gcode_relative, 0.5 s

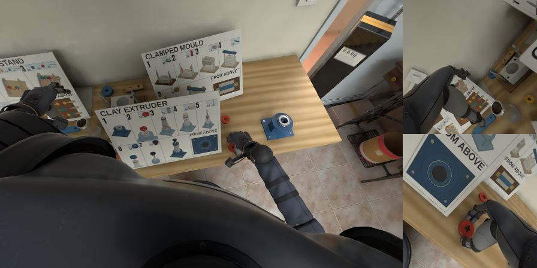R 374 -47 15, 0 0 -100, 78 62 0, 37, tips 15 20 124, 24 72 125, 6 72 125, -10 40 64, -21 39 57. L 248 561 248, 15 29 -95, -92 -30 -24, 96, tips 15 12 123, 24 -105 124, 6 -106 125, -10 -40 66, -21 -39 60. Base. Head 18 68. Camera 104 18 758, 36 12 -93, 31 -95 0

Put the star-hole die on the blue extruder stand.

T1 G91 G1 X19.3 Y-20.5 Z53.2 A0.0 B0.0 C-2.1 S21.8
T1 M100 (thumb) 0.0 1.2 -0.1
T1 M100 (index) -0.3 -0.9 -0.1
T1 M100 (middle) 0.0 -1.4 0.1
T1 M100 (ring) 0.1 -0.1 -4.4
T1 M100 (little) -0.2 1.0 -3.8
